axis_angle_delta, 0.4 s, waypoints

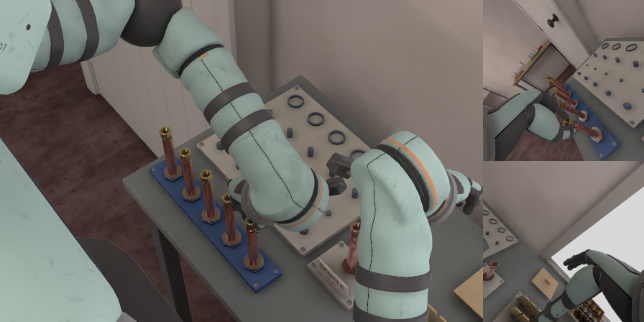R 449 -131 269, 0 0 -100, 100 0 0, 81, tips 13 -10 103, 18 89 104, 3 90 105. L 346 88 121, 0 0 -100, 1 -100 0, 5, tips 13 -27 104, 13 -52 105, 5 -38 53. Base. Camera 2 -404 998, 35 52 -78, 80 -61 -4

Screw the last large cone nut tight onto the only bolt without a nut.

right position: 0.0 0.1 0.1; rotation: -0.46 -0.89 -0.04 0.1; thumb: 0.0 0.0 0.0
left position: 0.0 0.1 0.0; rotation: 0.01 -0.01 1.00 18.8; gripper: 0.9; thumb: 0.0 0.3 0.0; index: 0.0 -0.3 0.0; middle: 0.0 0.0 0.1
base: 0.0 0.0 0.0
